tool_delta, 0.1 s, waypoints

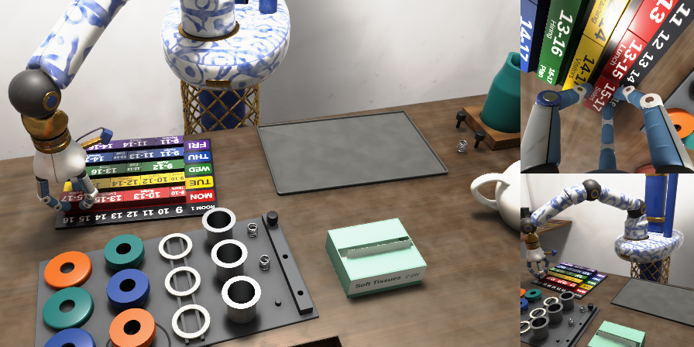R -346 666 671, -2 100 9, 14 9 -99, 30, tips 0 -32 147, 16 9 147, -15 9 146. Base. Camera 706, 1 66 75, 100 -1 0

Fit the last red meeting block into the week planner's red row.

R500501505500500499486t500505498i498497499m502497499 B500500500
